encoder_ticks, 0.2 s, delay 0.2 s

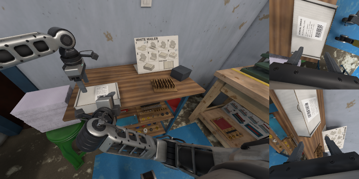R joints 23 -6 -63 114 -48 -108 -41, 416 0 962, 86 -26 -44, 46 0 89, 66. L joints 97 27 -91 80 94 -92 -38, 520 127 1005, 3 0 -100, -100 1 -3, 66. Torso joints 408. Base. Head -15 42. Camera 121 -22 1288, 72 -19 -67, -26 -97 0
2307,1984,1330,3347,1504,821,1579,66,3151,2361,1014,2953,3121,998,1612,66,408,0,0,2048,1878,2526

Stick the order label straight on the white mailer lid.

done
